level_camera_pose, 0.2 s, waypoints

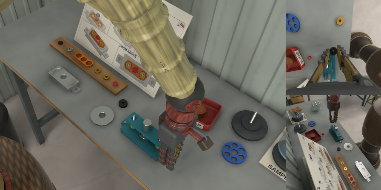R 111 793 436, 1 100 0, -67 1 -75, 27. Camera 867, 3 77 64, 100 -4 0
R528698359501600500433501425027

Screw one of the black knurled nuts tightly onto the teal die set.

R526690363501600500471500404018
